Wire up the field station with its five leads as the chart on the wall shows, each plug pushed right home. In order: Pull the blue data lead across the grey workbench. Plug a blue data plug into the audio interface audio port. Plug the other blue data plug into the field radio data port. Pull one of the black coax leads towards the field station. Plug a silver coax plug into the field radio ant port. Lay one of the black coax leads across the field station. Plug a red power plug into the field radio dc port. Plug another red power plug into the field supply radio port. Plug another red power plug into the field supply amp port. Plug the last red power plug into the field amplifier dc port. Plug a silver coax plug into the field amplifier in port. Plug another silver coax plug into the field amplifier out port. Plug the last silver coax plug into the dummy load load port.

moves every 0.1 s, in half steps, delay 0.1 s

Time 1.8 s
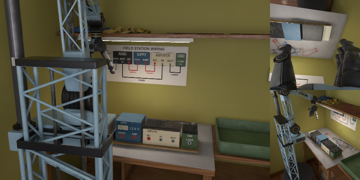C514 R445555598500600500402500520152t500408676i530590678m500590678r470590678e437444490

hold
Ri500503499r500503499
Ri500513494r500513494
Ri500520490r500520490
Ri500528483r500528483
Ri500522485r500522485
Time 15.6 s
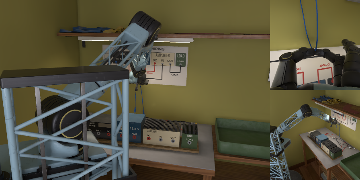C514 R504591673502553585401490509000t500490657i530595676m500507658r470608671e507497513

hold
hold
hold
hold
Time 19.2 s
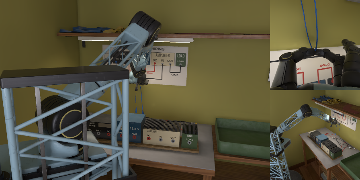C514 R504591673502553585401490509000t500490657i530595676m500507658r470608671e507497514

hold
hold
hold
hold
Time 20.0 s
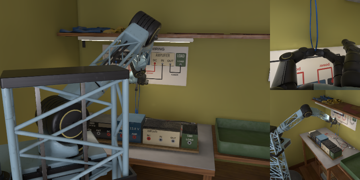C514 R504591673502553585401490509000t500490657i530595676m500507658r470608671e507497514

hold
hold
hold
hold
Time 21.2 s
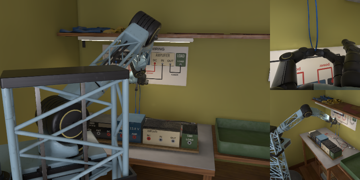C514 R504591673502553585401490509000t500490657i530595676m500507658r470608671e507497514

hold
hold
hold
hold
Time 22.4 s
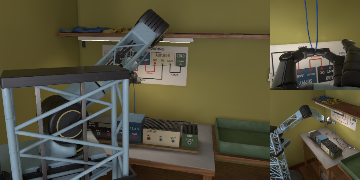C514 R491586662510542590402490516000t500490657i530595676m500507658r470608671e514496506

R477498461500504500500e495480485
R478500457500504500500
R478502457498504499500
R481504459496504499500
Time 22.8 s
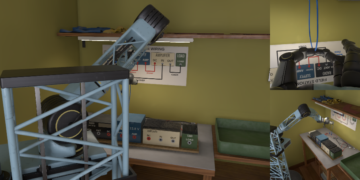C514 R486585653513542590402490519000t500490657i530595676m500507658r470608671e514492502

R482506465494504501500
R485508469493502500500e485480490
R485516471490502501500
R483520475489502502500
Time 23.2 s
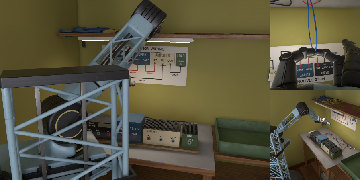C514 R483587645515546588403491521000t500490657i530595676m500507658r470608671e510487500

R482526481485500505500
R486532488481500504500
R488536497479500503500e456482519
R483538501478498505500e453486524
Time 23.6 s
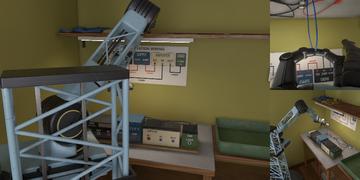C514 R479595642514558581403491523000t500490657i530595676m500507658r470608671e502482502

R476540504477498506500
R470538506477498506500
R473526504483498503500
R487510501492500502500
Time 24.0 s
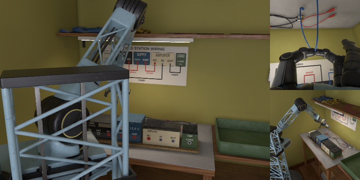C514 R474603643510569572403491523000t500490657i530595676m500507658r470608671e492480507

R497504498
R494506501497500501500t500521485
R492506502
R494504501497500501500
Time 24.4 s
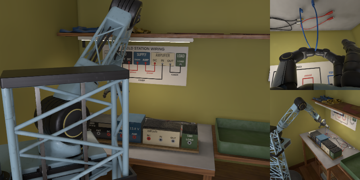C514 R472604643510571570403491523000t500490657i530595676m500507658r470608671e487479510

R496504499496500502500
R494504501
R493504500497500501500
R496504499496500499500
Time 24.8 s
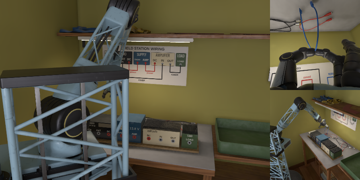C514 R472605643509572569403490523000t500490657i530595676m500507658r470608671e485479510

R494504501
R493502503497500501500
R497504501
R494504501497500501500
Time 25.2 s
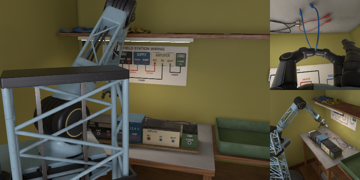C514 R471606643509574567403491523000t500490657i530595676m500507658r470608671e482478512

R491508499497498501500e478496507
R491510499497498501500e466494509
R494510498497500501500e460492510
R496506499497500501500e458492509
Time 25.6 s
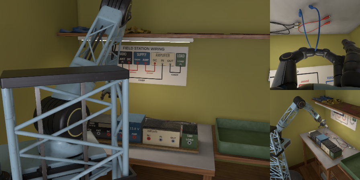C514 R469608643508575566403491523000t500490657i530595676m500507658r470608671e478477513

R494502501497500501500e458490509
R493498503e458492506
R493506503497500501500e449494512
R494520501e435498519
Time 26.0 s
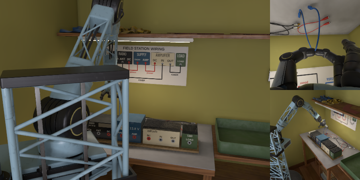C514 R468609643507576564403490523000t500490657i530595676m500507658r470608671e466475516

R492522502497500501500e424502522
R493516500496500499500e419502518
R496504499e415500514
R496496499497500501500e414500508
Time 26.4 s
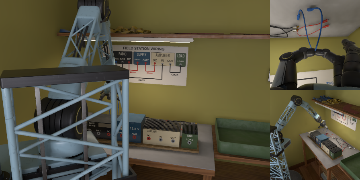C514 R467612644507577563403490523000t500490657i530595676m500507658r470608671e454476519

R493488500e413502505
R483496503494500501500e411510511
R470516506489500502500e416524522
R464530508484500502500e430530526
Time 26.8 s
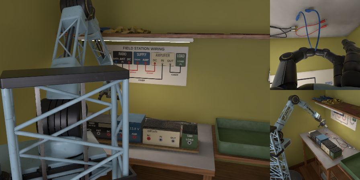C514 R464611644505580560403489523000t500490657i530595676m500507658r470608671e436476521

R464532508486500503500
R456540509483498503500e449540531
R442558512477498506500e439558542
R434572517476498508500e438570548
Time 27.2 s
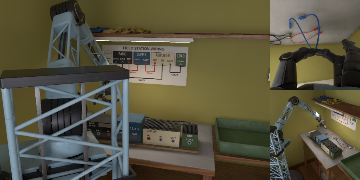C514 R455619646502587550403489523000t500490657i530595676m500507658r470608671e423484527

R435576515476498508500e447576549
R439574513478496507500e460576546
R441574514478496507500
R448566514481498507500
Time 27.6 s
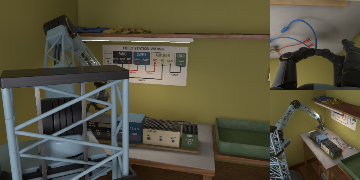C514 R441635649496594534403488523000t500490657i530595676m500507658r470608671e412500538

R459554511487498506500
R472536506490498505500
R482522502
R489510502
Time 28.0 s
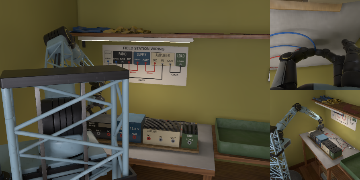C514 R433646652492597524404487523000t500490657i530595676m500507658r470608671e408513545

R494502501499500502500
hold
hold
R500500500
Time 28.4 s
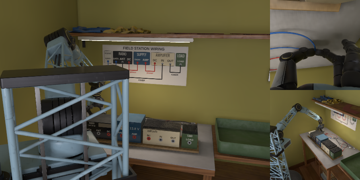C514 R432647652492597523404486523000t500490657i530595676m500507658r470608671e408514545

hold
hold
hold
hold
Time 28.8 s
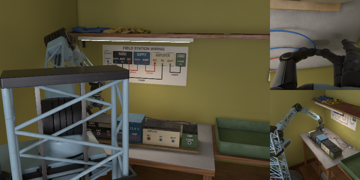C514 R432647652491597523404486523000t500490657i530595676m500507658r470608671e409514545

hold
hold
hold
hold
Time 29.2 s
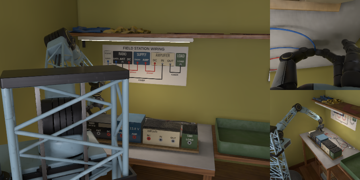C514 R432647652491597523404486523000t500490657i530595676m500507658r470608671e409514545

hold
hold
hold
hold
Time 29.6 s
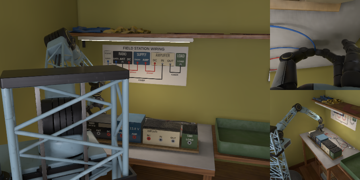C514 R432647652491597523404486523000t500490657i530595676m500507658r470608671e409514545

hold
hold
hold
hold
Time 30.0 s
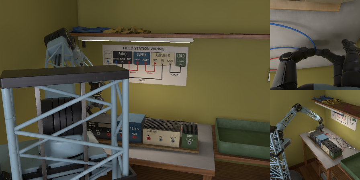C514 R432647652491597523404486523000t500490657i530595676m500507658r470608671e409514545

hold
R494504501500504500500
R486508503501512503500
R471516507498522506500
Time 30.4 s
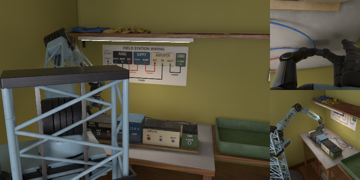C514 R431647652492597523404486526000t500490657i530595676m500507658r470608671e408514545

R463522509500528507500e467526503
R462524511500528507500
R467520507500526507500
R478514505499520504500
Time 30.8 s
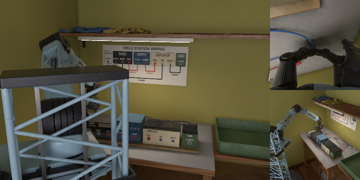C514 R423652654491596525412481544000t500490657i530595676m500507658r470608671e403519546

R486508503501512503500
R493502503
hold
hold
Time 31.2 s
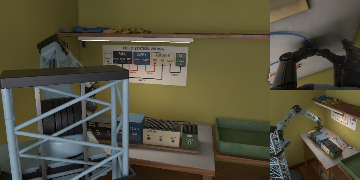C514 R421653655492596526416479551000t500490657i530595676m500507658r470608671e400521546

hold
Rm500469475
Rt500513490i500508496m500478484r500504497
Rt500498498i500517491m500498496r500510493
Rt500487501i500523487m500514502
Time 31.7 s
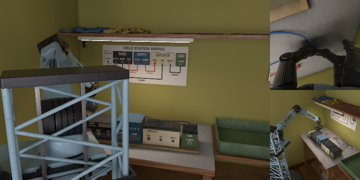C514 R421653655491596526416479551000t500489657i530598674m500507658r470609670e400521546

Rt500485502i500517489m500517503r500516487
Rt500486502i500514489m500517503r500512490
Rt500493500i500505496m500508501
Rt500498500i500504497m500502500
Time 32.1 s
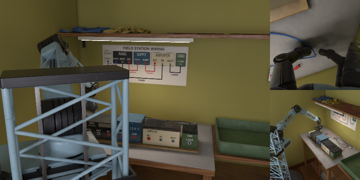C514 R421653655491596526416479551025t500475658i530618663m500523660r470623659e400521546

Ri500505496m500498500
Ri500504496
R500498500
R500488500t500501500
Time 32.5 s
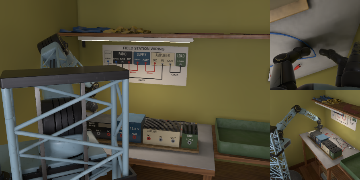C514 R421653655491596526416479551025t500475658i530623658m500523660r470625657e400521546

R500478500
R500474500
R500476500
R500486500
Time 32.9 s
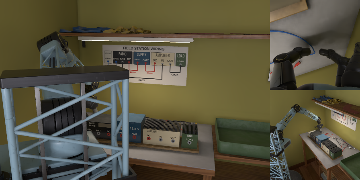C514 R421649655491596526416479551024t500475658i530625657m500522660r470625657e400519545

hold
hold
R500484500t500501500m500499500
R504464498500502500500i500499501m500497499r500499501e490482489
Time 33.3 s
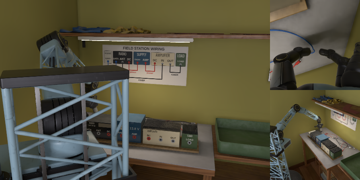C514 R421648655491596526416479551024t500475658i530625657m500522660r470625657e400518544

R519444496499512497500i500500501m500499500r500499500
R541436496499526494500
R565454492500538493500r500501499
R581478489499548490500r500503497
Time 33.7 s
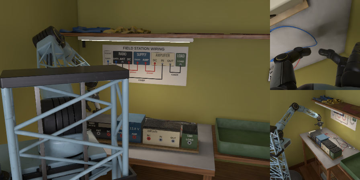C514 R427636654497596527423481561022t500476658i530625657m500521660r470620661e397513541

R586496489498552489500i500501499r500503497e466532501
R588502490496554488500r500505496
R590504490494554487500
R593502489493554488500r500505496
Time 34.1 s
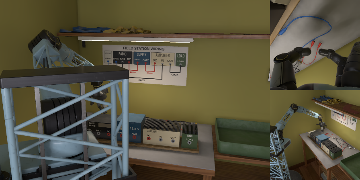C514 R449634651517596521456488589022t500476658i530623658m500521660r470622660e391520542

R590506490494552491500r500504496e500562526
R590514490494550491500r500502498
R586536489492546490500
R580554490493538493500
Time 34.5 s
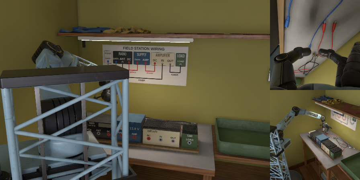C514 R469637648528596508492494600022t500476658i530623658m500521660r470625657e394534549

R565564492496528495500
R545562494498518496500
R525548495498508499500e515540514
R517530497500504500500e507524507
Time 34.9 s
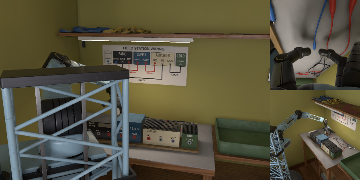C514 R479649647531595501507497600022t500476658i530623658m500521660r470625656e400543553

R508512498
hold
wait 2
R500500500
R502504501500498500500
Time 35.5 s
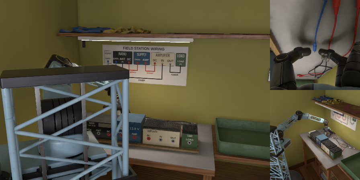C514 R481652646531595501509496600022t500476658i530623658m500521660r470625656e401547554

R505508503500496500500
R505510503
R502510504500498500500
R501510503
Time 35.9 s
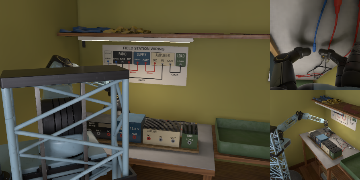C514 R481653647531595501507497600022t500476658i530623658m500521660r470625656e402547555

R500510500
R501512498
R501512498
R500512500i500502498
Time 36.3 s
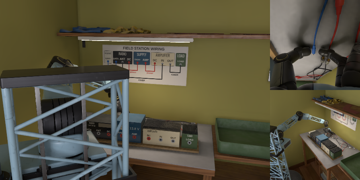C514 R481656647531595502506496600022t500476658i530624657m500521660r470625656e402548555

R500498500
hold
Ri500501498
hold
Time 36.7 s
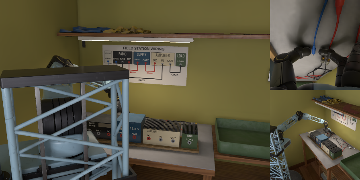C514 R481656647531595502506496600021t500476658i530624657m500521660r470625656e402548555

Ri500502497
Ri500502497
Ri500502497
R496500499t500503500i500502498m500497500
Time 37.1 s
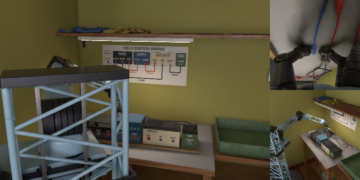C514 R481655647531595502506496600021t500476658i530624658m500521660r470625656e402548555

R491500499t500505500i500501499m500495500
R490500501
R493500500t500504500m500495500
Rt500503500m500495500
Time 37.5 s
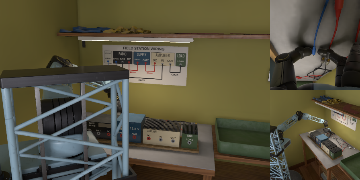C514 R480655647531595502507496600013t500480658i530623659m500517660r470625656e401548555

Rt500503500m500495500
Rt500504500m500495500
Rt500504500m500495500
Rt500504500m500495500
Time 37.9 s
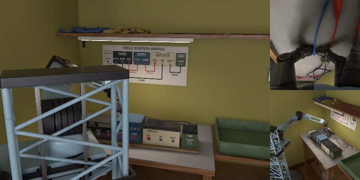C514 R480655647531595502507496600005t500483658i530623659m500512660r470625656e401548555

Rt500504497i500501499m500492496r500498502
Rt500512492i500498501m500480487r500494505
Rt500519487i500495504m500470478r500493506
Rt500521486i500491507m500468476r500493506
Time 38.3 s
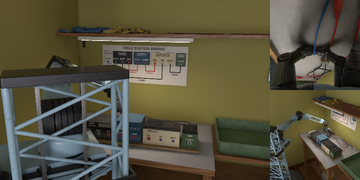C514 R480655647531595502506496600004t500484659i530622660m500511661r470623658e401548555

Ri500490508r500492506
Rt500522484i500490508m500468476r500492506
Rt500523484i500491507r500492506
Rt500524483i500491506r500492505
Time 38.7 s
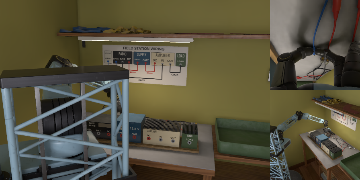C514 R480655648531595503506494600001t500483660i530617664m500508659r470614666e401547554

Rt500521486m500475483r500492505
hold
Ri500492506r500494503
Ri500492506
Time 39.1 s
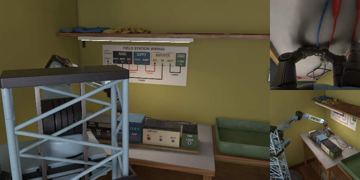C514 R480655648531595503507494600000t500487659i530617663m500503657r470605672e401547554

Rt500521485m500474481r500496502
R500500500500500500500r500495502
hold
Ri500492506r500496502
